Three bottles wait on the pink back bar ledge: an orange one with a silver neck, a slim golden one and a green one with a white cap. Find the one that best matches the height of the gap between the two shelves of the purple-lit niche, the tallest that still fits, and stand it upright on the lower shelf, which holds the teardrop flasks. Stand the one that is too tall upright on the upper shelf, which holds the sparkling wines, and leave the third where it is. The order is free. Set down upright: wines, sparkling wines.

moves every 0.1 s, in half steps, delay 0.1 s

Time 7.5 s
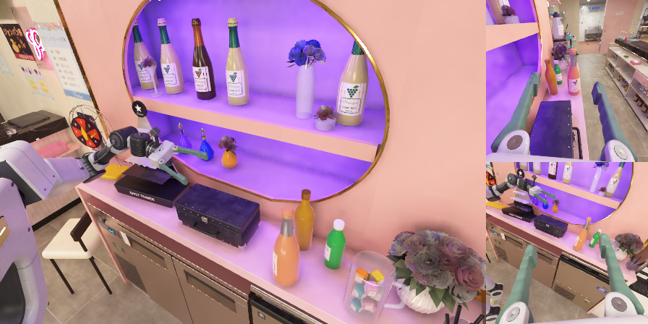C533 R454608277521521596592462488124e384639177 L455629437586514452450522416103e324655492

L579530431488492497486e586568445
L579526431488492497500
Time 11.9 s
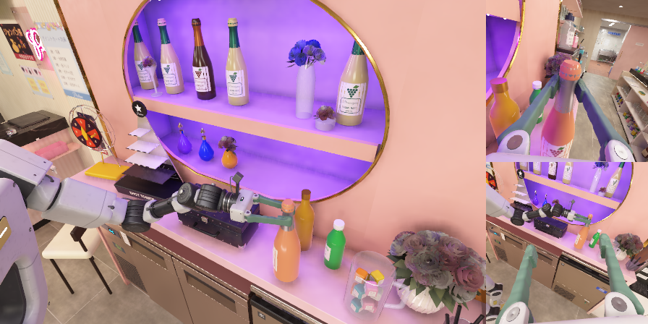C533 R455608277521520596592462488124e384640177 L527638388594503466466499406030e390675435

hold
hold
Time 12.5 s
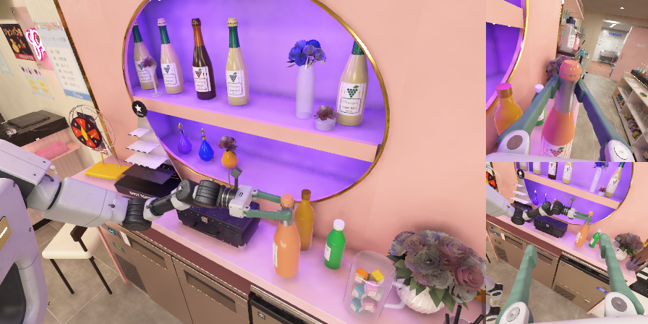C533 R455608277521520596592462488124e384640177 L526633391595502468468499405030e391673436

L489404552499486497500e520470513
L489400555499486497500e524462515
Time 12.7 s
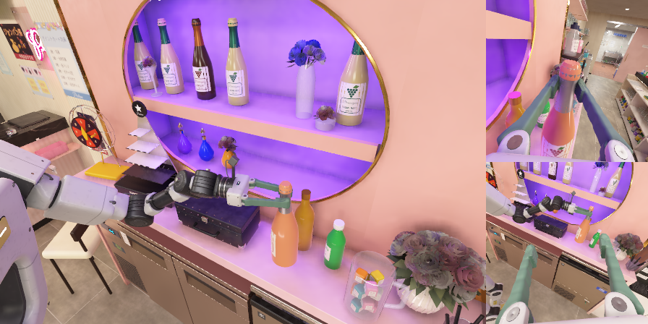C533 R455608277521520596592462488124e384640177 L525624395596503472472500404030e393670438

L489396555499486497500e525456516
L489398555501486498500e528452515
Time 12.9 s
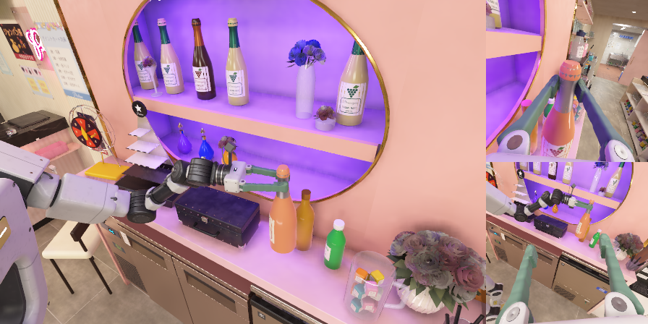C533 R455608277521520596592462488124e384640177 L524614401597502477477500403030e396666439

L489398555500486500500
L489396552500486500500
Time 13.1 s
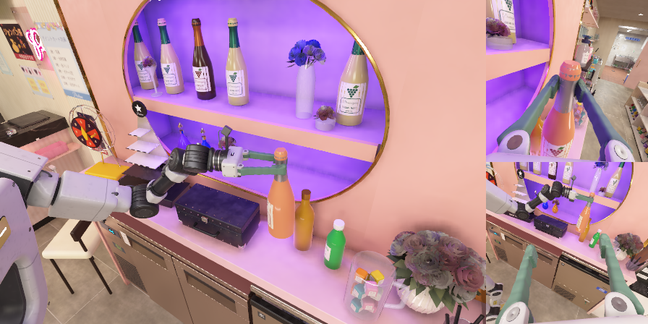C533 R455608277521521596592462488124e384640177 L524604407598503482482500402030e399661441

L487394551499484497500e528442508
L485396550499484497500e527444503
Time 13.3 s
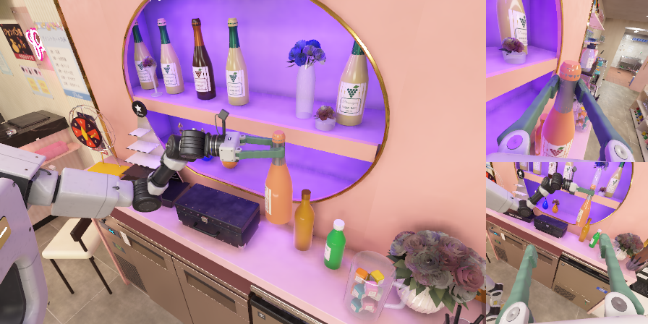C533 R455608277521521596592462488124e384640177 L523594413599503487487500401029e402654443

L485394547499484497500e528438501
L483392546500484500500e528430501
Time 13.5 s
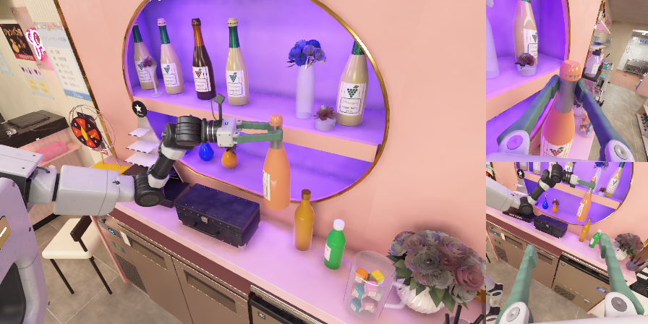C533 R455608277521521596592462488124e384640177 L522584418600503493493500400029e405648443

L483392546500482500500e527426503
L483392546498482499500e522424502
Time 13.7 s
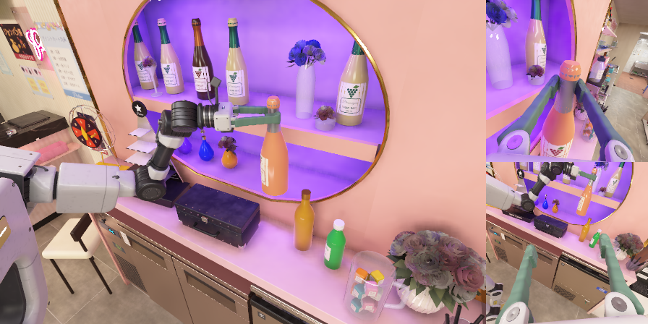C533 R455608277521521596592462488124e384640177 L520573424600503499499500400029e408641443

L483394546499484497500e518424504
L480390547499484497500
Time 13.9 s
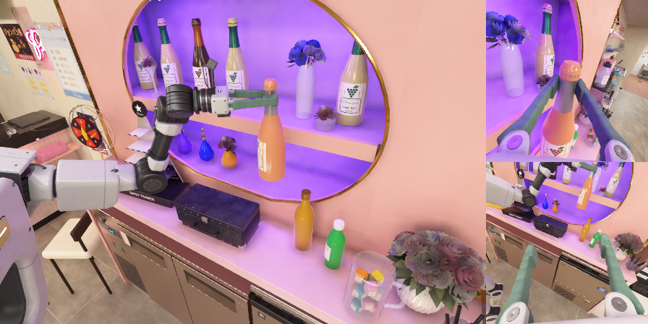C533 R455608277521521596592462488124e384640177 L519563429600504506506500400029e411632443

L480396551500482500500
L480396554501482498500
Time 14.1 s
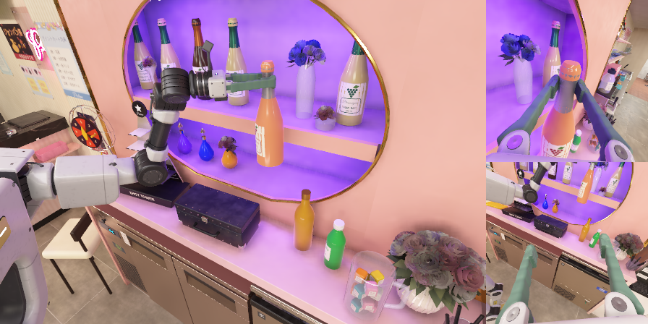C533 R455608277521521596592462488124e384640177 L518552434599503512512500401029e413624443

L482402562499484497500
L484414570499486497500
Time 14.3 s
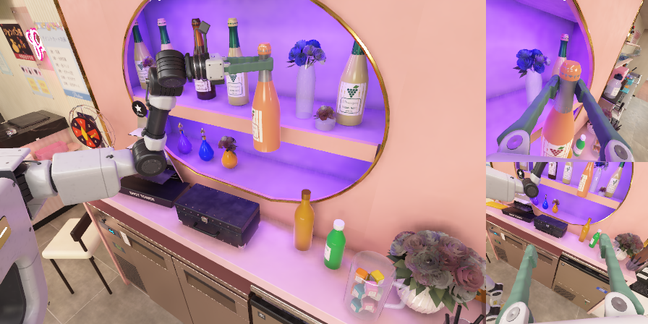C533 R455608277521521596592462488124e384640177 L516542440598504518518500402029e413614444

L487440570500490500500e491452518
L493466564500492500500
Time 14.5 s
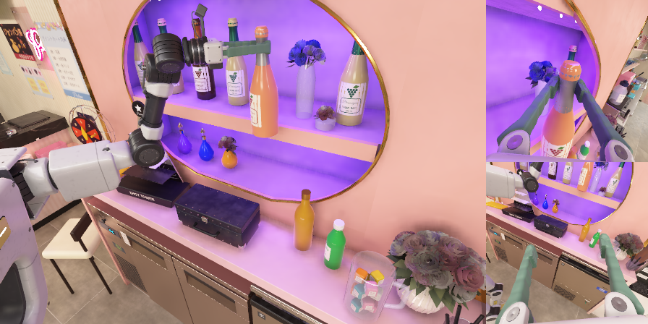C533 R455608277521521596592462488124e384640177 L515534447597503524524500403029e412606447

L497486557498488499500
L497490554499480497500
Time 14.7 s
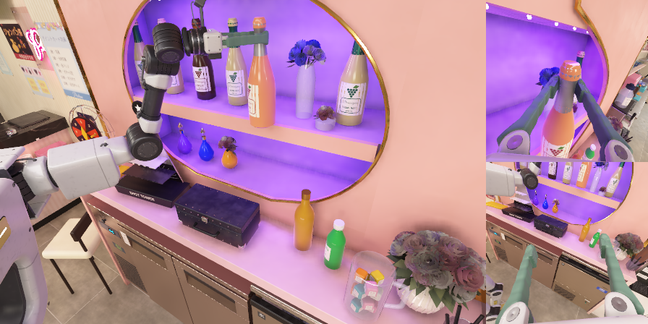C533 R454608277521521596592462488124e384640177 L514531455596504526526500404029e411603449

L496496559500474500500
L496498563500472500500
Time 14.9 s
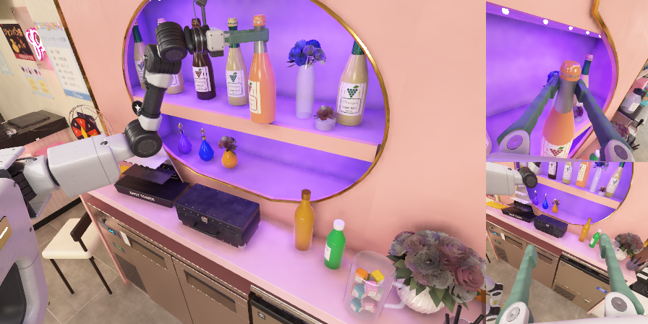C533 R455608278521521596592462488124e384640177 L515530461594503533533500406029e409602452

L497498564500474500500
L501502562500478500500
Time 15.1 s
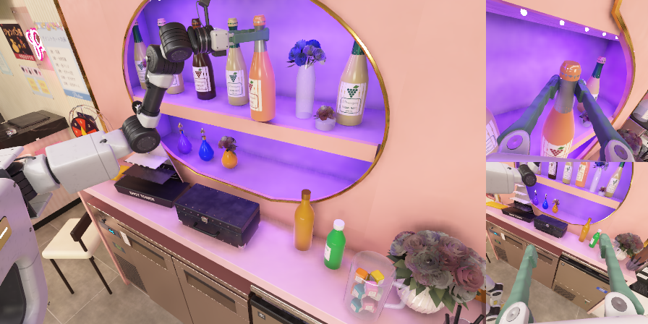C533 R455608277521521596592462488124e384640177 L515531468590503543543500410029e407599456

L505502555500482500500
L505502548500486500500
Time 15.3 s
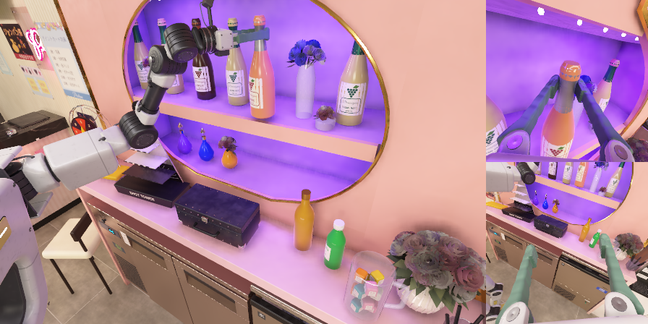C533 R454608277521521596592462488124e384640177 L515532475586503550550500414029e405597459

L505500541498488499500
L503500533500490500500
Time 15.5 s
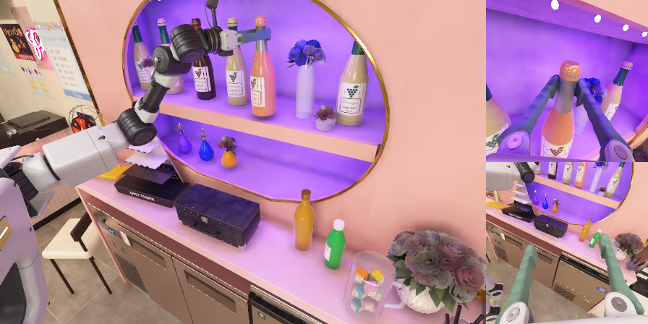C533 R455608278521521596592462488124e384640177 L517533481583503555555500417029e403595460

L502500523500492500500
L502504515
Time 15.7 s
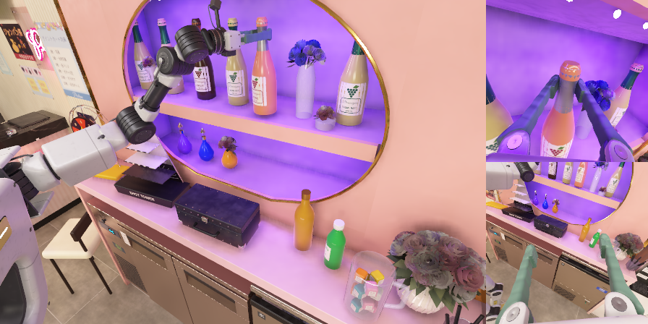C533 R455608278521521596592462488124e384640177 L517534485581503558558500419029e403594461

L500504507
L497506501500498500500
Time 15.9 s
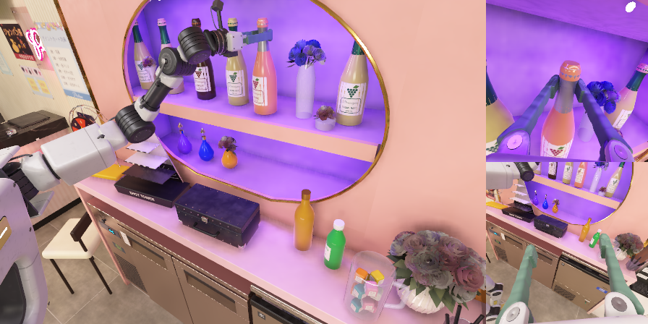C533 R455608277521521596592462488124e384640177 L518535488580503560560500420029e402593461

L497504498
hold
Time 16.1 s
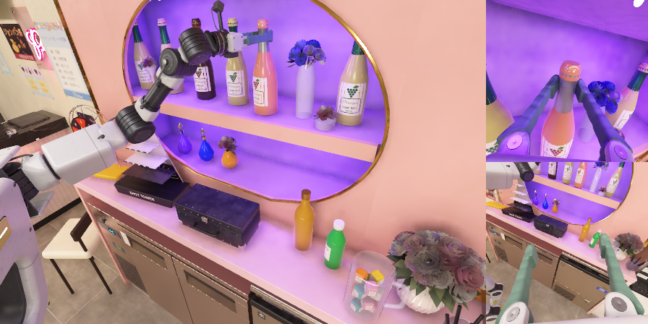C533 R455608277521521596592462488124e384640177 L518535488580503560560500420029e402594461

L498504499
L500504500499500502500
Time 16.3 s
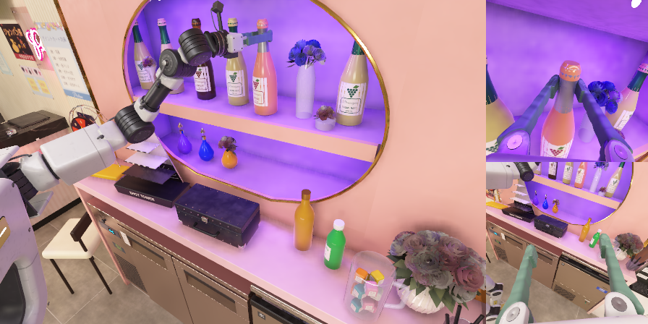C533 R454608277521521596592462488124e384640177 L518535488580502561561500420029e402594462

hold
L498494499500500500500
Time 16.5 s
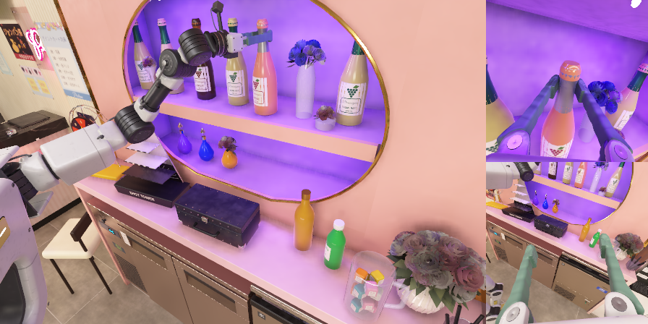C533 R454608277521521596592462488124e384640177 L518535488580503560561499420029e402594462

hold
L497494498
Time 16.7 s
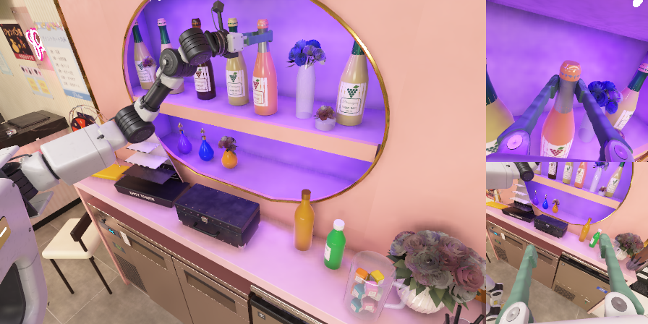C533 R454608277521521596592462488124e384640177 L518535488580503560560500420029e402594461

hold
L497494498500500500500
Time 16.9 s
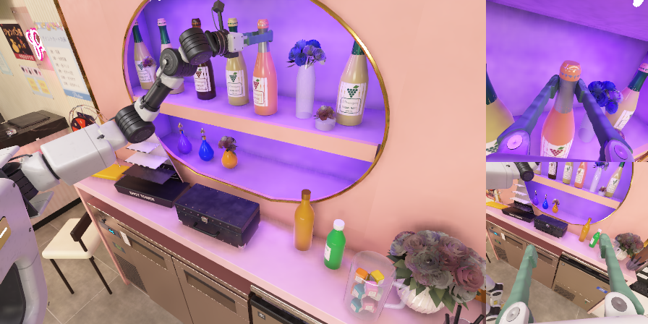C533 R455608277521521596592462488124e384640177 L518535488580503560561500420029e402594461

hold
L497494498
hold
L497494498500500500540
L497498498500500500540
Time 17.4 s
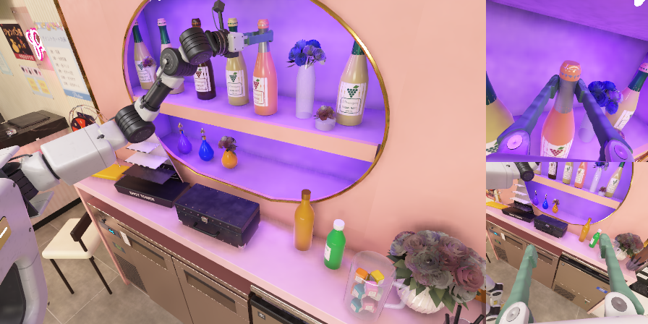C533 R455608277521521596592462488124e384640177 L519535488580503560561500420029e402593461

L495498497501500498540
L497498498501500498540
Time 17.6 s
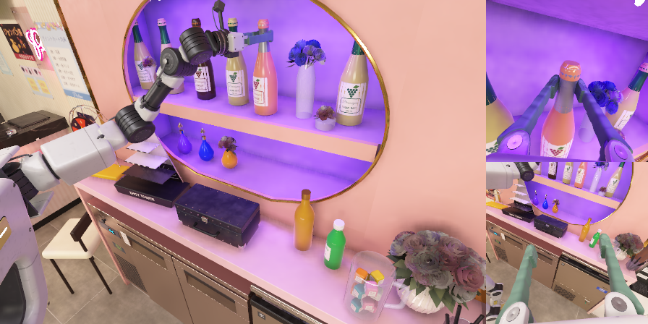C533 R455608277521521596592462488124e384640177 L519535488580504560560500420029e402593461

L500504500500500500540
L502504501499500502530
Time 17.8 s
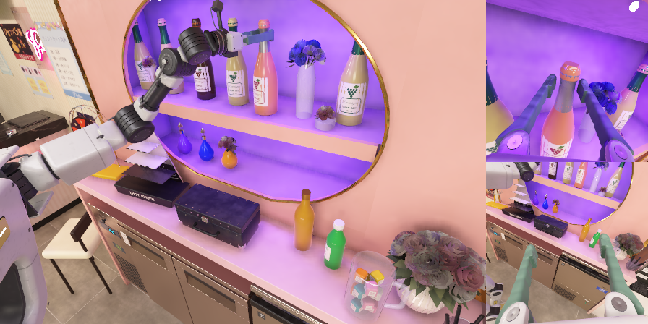C533 R454608277521521596592462488124e384640177 L518535488580502560560499420050e402593461

hold
hold
